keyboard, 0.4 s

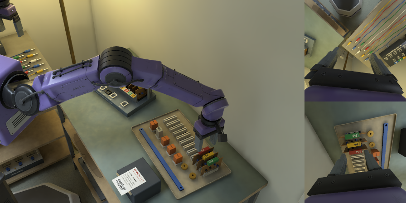R 195 902 720, 0 100 0, -88 0 -48, 55. L -628 752 1237, 0 100 0, -92 0 40, 94. Base. Camera 1018, 0 69 72, 100 0 0

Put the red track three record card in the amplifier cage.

R> f30
